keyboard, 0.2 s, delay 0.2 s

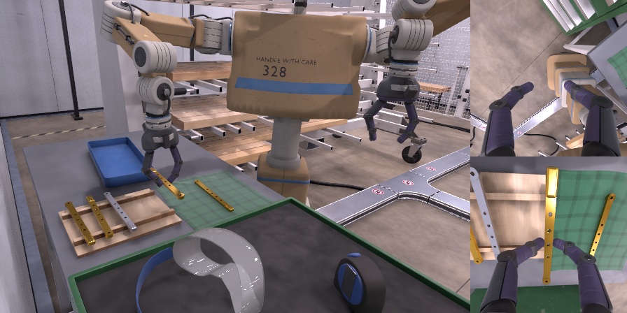R -165 378 753, 5 100 4, 81 -7 59, 12, tips 0 -15 145, 0 14 146. L 389 235 760, 0 100 0, -100 0 9, 50, tips 0 34 146, 0 -33 147. Base. Camera 459, 2 37 93, 100 -5 0

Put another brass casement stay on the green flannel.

R> d24 f1 w12 i1 l1 x12 L> x1
